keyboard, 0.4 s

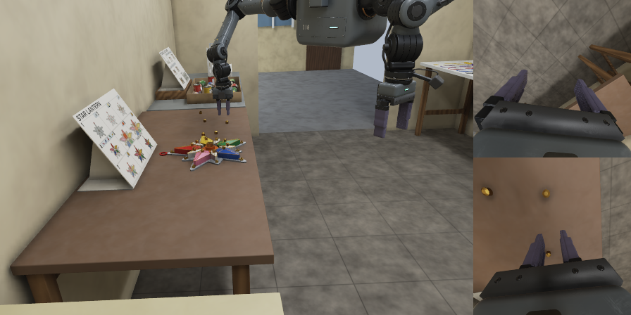R -81 463 1673, 0 100 0, 99 0 -11, 32. L 401 301 873, 0 100 0, -81 0 -59, 94. Base. Camera 545, -1 39 92, 100 4 0

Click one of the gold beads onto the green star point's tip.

R> d10 f31 w70
